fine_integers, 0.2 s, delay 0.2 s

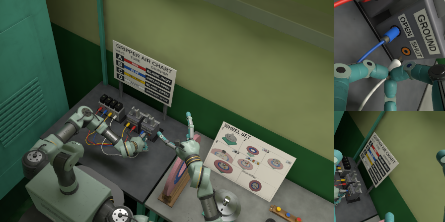R 433 -229 591, 66 75 -7, 75 -64 13, 142, tips 0 -82 147, 71 41 147, -71 41 147. L 616 43 50, 78 3 -62, 62 2 78, 7, tips 0 10 130, 11 -4 132, -11 -5 132. Base. Camera -306 -510 1637, 58 27 -77, 52 -85 9
43305,-22877,59072,-17641,-9465,-17452,14210,0,-8185,14667,7072,4081,14673,-7071,4080,14674,61626,4323,5034,16626,17111,8321,700,0,1038,13020,1086,-428,13192,-1142,-493,13215,0,0,0

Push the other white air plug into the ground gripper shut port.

43332,-22898,59058,-17655,-9468,-17441,14210,0,-8180,14669,7068,4079,14675,-7068,4078,14675,63509,4397,5181,16448,17111,8505,0,0,793,12922,287,-129,12691,-242,-194,12715,-3,0,3
